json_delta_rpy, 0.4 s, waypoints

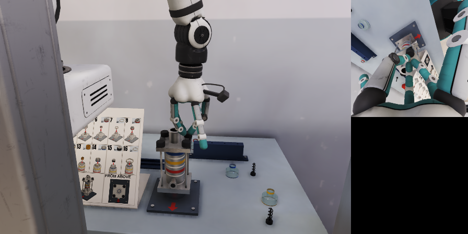R 342 -240 246, 5 6 -100, -9 99 5, 6, tips 0 -11 147, 113 -36 129, 7 8 147, -7 9 147, -113 -37 129. Base. Camera -326 -287 520, 94 11 -34, 11 -99 -1

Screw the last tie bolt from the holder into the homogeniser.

{"arm": {"position": {"x": -0.7, "y": 0.5, "z": -22.6}, "rotation": {"roll": -0.9, "pitch": -1.0, "yaw": 16.1}, "grip": 0.03, "index": {"index_x": 0.7, "index_y": -0.4, "index_z": -0.7}, "middle": {"middle_x": -1.2, "middle_y": 0.1, "middle_z": -0.2}, "ring": {"ring_x": 1.1, "ring_y": -0.5, "ring_z": -0.4}, "little": {"little_x": 0.1, "little_y": -0.2, "little_z": 0.0}}}
